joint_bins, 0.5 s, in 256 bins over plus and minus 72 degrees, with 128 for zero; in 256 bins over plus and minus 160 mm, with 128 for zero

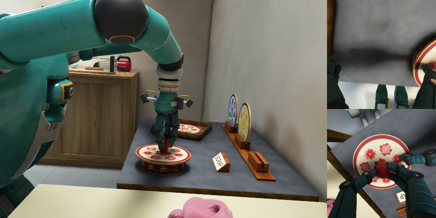R joints 124 49 -94 105 102 -74 12, 466 -46 72, 0 1 -100, 40 92 1, 21, tips 0 -18 145, 12 20 146, -12 19 146. L joints 117 56 -92 109 -84 78 -12, 463 108 46, 0 6 -100, 1 -100 -6, 126, tips 0 94 132, 12 -93 134, -12 -94 134. Torso joints 399. Base. Camera 486 -883 338, -3 98 -20, 100 5 6

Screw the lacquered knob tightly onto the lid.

134 127 120 128 132 134 233 13 128 128 128 128 128 128 128 128 128 128 128 128 128 128 128 128 255 128 128 128 128 128 128 128 128 128 128 128 128 128
